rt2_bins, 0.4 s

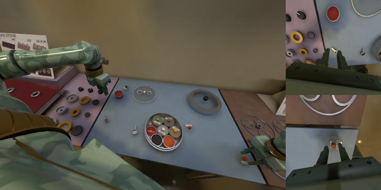R 446 -332 35, -1 0 -100, -82 -57 1, 32. L 342 409 180, -1 1 -100, 0 -100 -1, 25. Base. Camera 128 40 553, 59 34 -73, 50 -87 0

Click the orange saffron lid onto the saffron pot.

0 128 128 118 128 128 128 182 128 128 128 128 128 128 198 128 128 128
